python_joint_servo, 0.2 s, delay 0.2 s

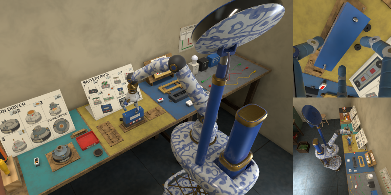R joints -24 32 3 96 -1 49 26, 505 223 130, 4 3 -100, 100 2 4, 77, tips 0 -46 147, 40 23 147, -40 23 147. Torso joints 531. Base. Camera -491 800 1138, 64 -45 -62, -57 -82 0
arm.servo_j([-0.417, 0.563, 0.055, 1.681, -0.022, 0.853, 0.454])
arm.gripper.move(0.077)
arm.move_thumb(0.000, -0.046, 0.147)
arm.move_index(0.040, 0.023, 0.147)
arm.move_middle(-0.040, 0.023, 0.147)
torso.move(0.531)
base.move(0.000, 0.000, 0.000)

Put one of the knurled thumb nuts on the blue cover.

arm.servo_j([-0.417, 0.559, 0.055, 1.671, -0.022, 0.869, 0.453])
arm.move_index(0.039, 0.024, 0.146)
